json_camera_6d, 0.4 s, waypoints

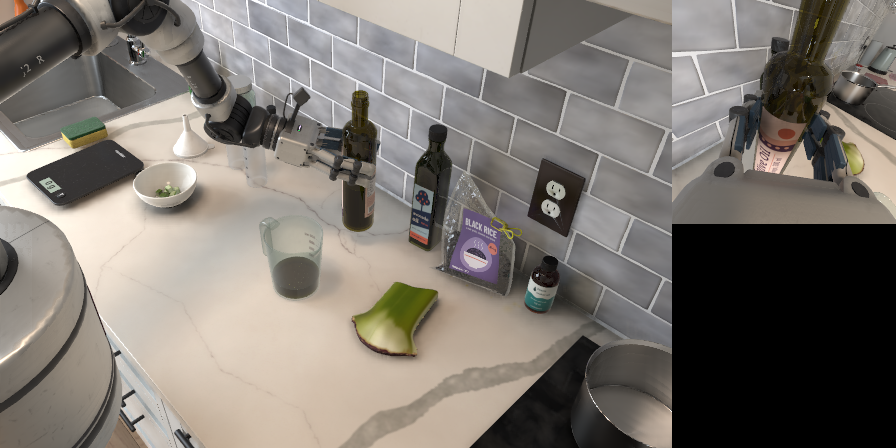R 52 -114 1108, 95 29 6, -17 68 -72, 60. Camera 1738, 0 -77 -64
{"arm": {"position": [0.052, -0.114, 1.108], "rotation": [0.248, -0.676, -0.694, -0.165, 0.676, -0.718], "gripper": 0.060}}

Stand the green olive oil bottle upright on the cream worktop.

{"arm": {"position": [0.081, -0.085, 1.129], "rotation": [0.254, -0.704, -0.663, -0.161, 0.646, -0.747], "gripper": 0.050}}
